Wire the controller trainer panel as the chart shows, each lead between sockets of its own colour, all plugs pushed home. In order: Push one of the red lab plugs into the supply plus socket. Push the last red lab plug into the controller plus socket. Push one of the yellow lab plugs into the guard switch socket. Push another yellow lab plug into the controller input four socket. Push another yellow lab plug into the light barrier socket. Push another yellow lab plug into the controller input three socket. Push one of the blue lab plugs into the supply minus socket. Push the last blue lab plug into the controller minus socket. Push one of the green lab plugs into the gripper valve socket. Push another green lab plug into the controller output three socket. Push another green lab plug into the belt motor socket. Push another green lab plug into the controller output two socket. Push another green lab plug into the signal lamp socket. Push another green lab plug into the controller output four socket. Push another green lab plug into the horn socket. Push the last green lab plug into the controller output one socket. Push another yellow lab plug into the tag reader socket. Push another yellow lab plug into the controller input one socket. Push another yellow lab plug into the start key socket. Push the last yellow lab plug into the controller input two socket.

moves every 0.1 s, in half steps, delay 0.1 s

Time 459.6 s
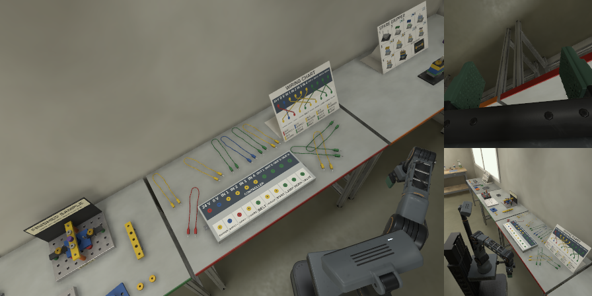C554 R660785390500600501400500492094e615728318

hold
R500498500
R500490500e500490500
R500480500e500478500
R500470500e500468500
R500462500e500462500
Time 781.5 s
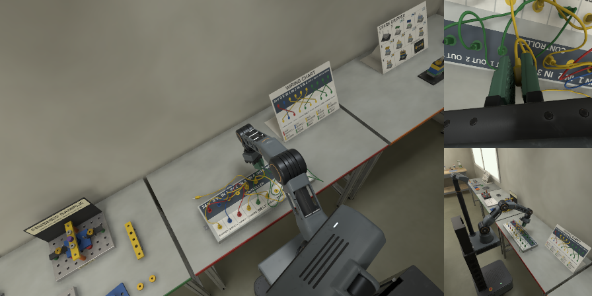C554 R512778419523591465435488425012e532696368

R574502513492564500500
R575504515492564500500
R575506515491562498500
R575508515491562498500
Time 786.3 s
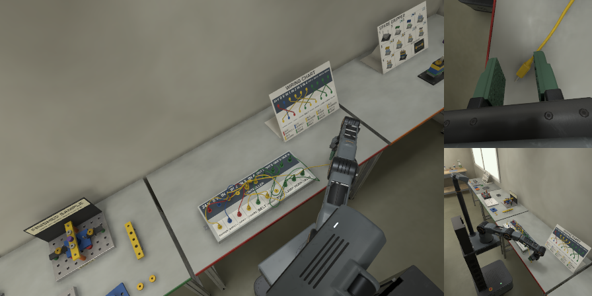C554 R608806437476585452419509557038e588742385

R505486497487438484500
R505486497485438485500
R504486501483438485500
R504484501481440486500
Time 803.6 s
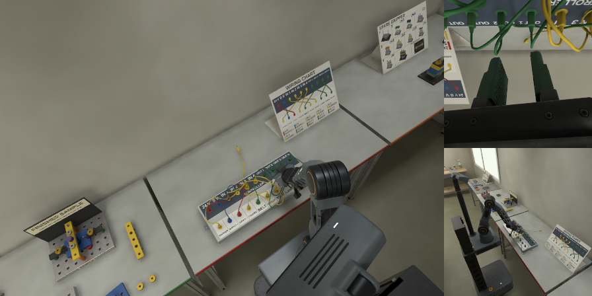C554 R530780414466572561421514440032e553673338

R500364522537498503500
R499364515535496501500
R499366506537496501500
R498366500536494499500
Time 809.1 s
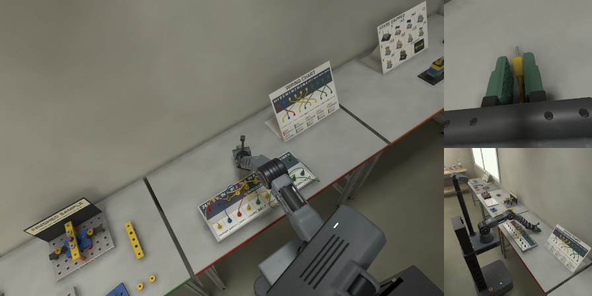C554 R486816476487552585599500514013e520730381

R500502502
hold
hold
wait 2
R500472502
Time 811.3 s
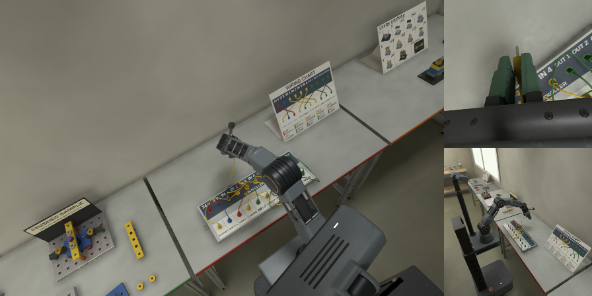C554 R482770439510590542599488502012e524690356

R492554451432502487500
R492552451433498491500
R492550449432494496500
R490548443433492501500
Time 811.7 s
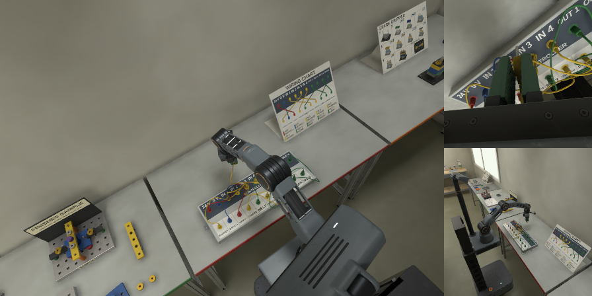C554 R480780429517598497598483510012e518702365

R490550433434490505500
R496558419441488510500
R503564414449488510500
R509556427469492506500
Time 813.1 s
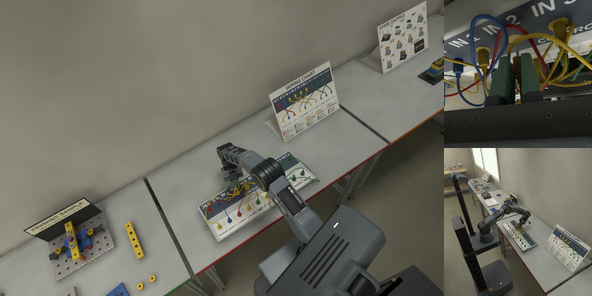C554 R480800405514584448597500525012e515715372

R500512500
R500514500
hold
R500504502
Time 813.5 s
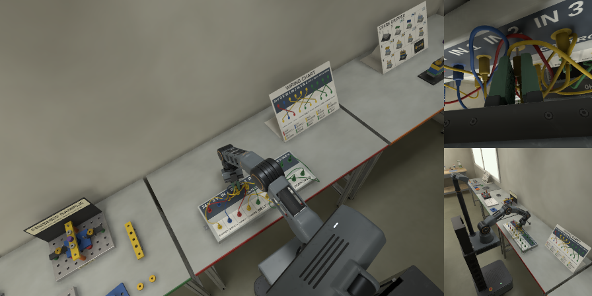C554 R480803405513584448597501525012e514717373

hold
hold
R500510500
R500518500
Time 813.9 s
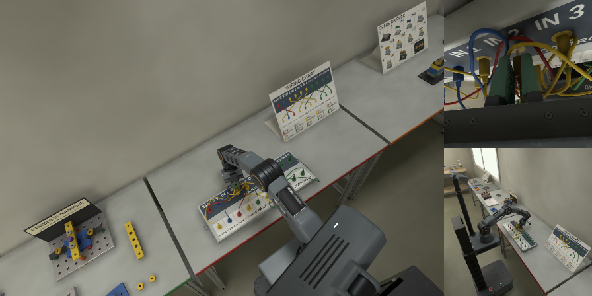C554 R480804405513584448597501525012e514717373

R500522500
R500522500
R500520500
hold
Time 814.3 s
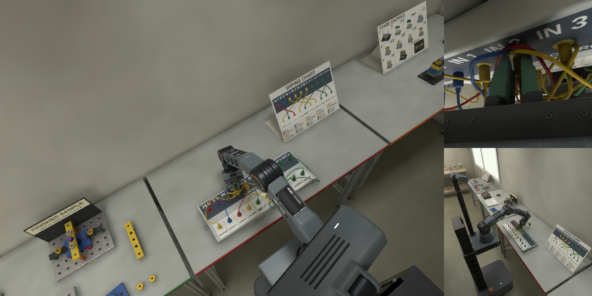C554 R480806405513584448597501525012e514719373

hold
R498502502500500500500
hold
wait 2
R500500500
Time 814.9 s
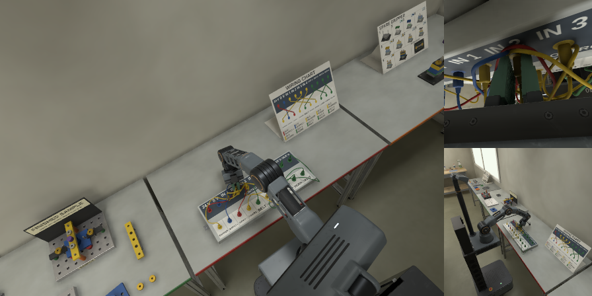C554 R480806405513584447597501526012e514719373

hold
hold
hold
R500500502498500500514
R500500502498500500512
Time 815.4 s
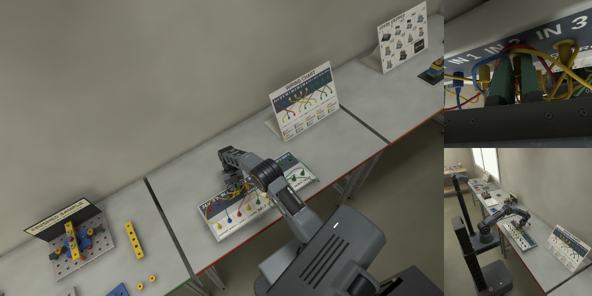C554 R480806405513584448597501525012e514719373

hold
R498500500500500498500
hold
hold
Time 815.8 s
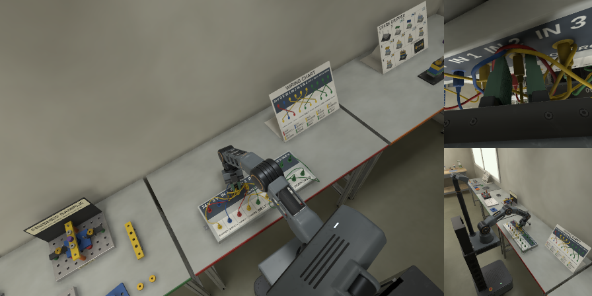C554 R479806405513584447597501525024e514719373

R502498500500500500510
R501488504
R500476508
R497470513
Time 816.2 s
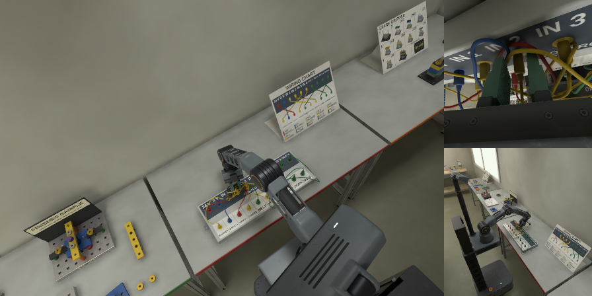C554 R479805406513584447597501525024e514719373

R495470517502500500500
R497482513
R499494504
hold
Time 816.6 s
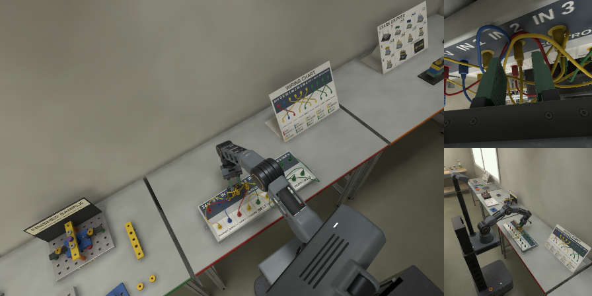C554 R479800408513584448597500525034e514718373

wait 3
R498472502502500502540
R495442507505500505540
R491408514517502511540
R486390521528504517540
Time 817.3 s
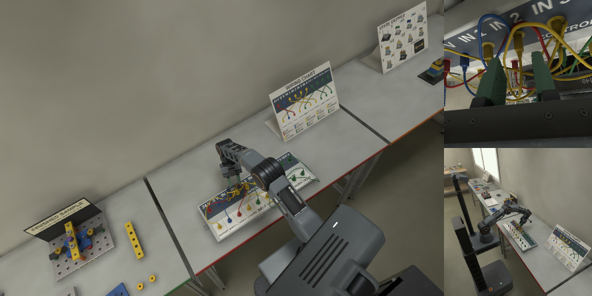C554 R478794409512586450597501525034e515714372

R482376524539506523540
R482376524546508527540
R484380524549508531537
R490388520547508529500
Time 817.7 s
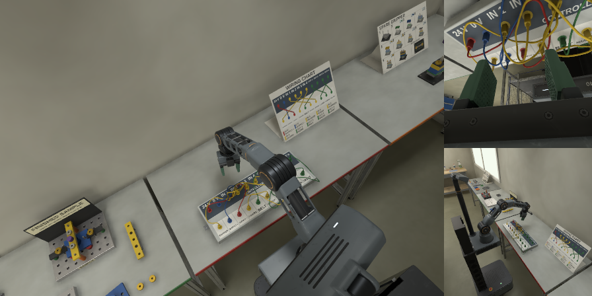C554 R475770414496596473597510523066e523695361

R495416515537506523500
R498446509524504516500
R497474505512502508500
hold
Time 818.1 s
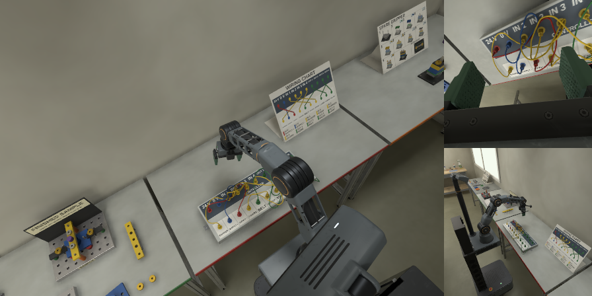C554 R474752417479598501595520523094e531682349

hold
hold
hold
hold
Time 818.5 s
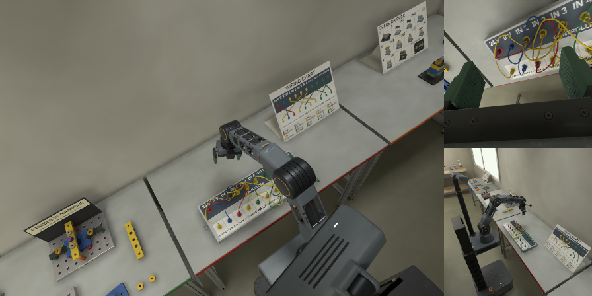C554 R474750417478597502595521523094e531681348

hold
hold
hold
hold
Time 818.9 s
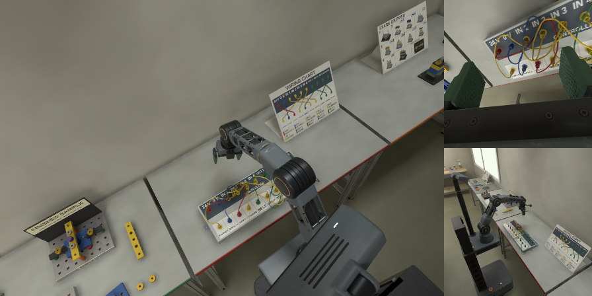C554 R474750417478598502595521523094e531681349

hold
hold
hold
hold
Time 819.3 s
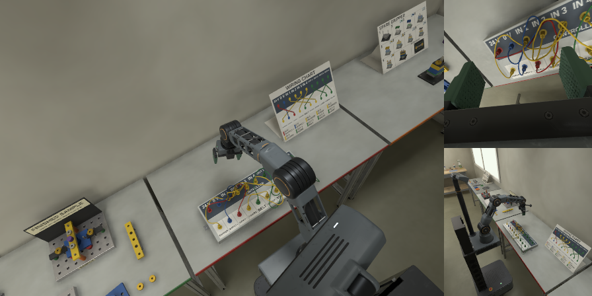C554 R474750417478598502595521523094e531681349

done
